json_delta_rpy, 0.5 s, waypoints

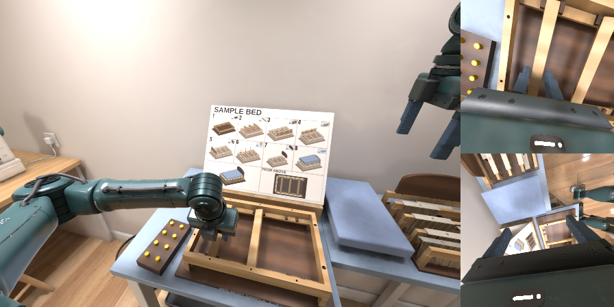R 548 -258 350, 0 0 -100, -100 0 0, 110. L 425 144 71, 29 1 -96, 3 -100 0, 30. Base. Head 16 29. Camera 117 24 502, 84 24 -48, 27 -96 0

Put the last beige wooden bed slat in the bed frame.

{"right": {"position": {"x": -0.1, "y": -0.1, "z": 0.2}}, "left": {"position": {"x": 0.5, "y": 0.3, "z": 34.0}, "rotation": {"roll": -0.2, "pitch": 0.0, "yaw": -0.2}, "grip": 0.44}}
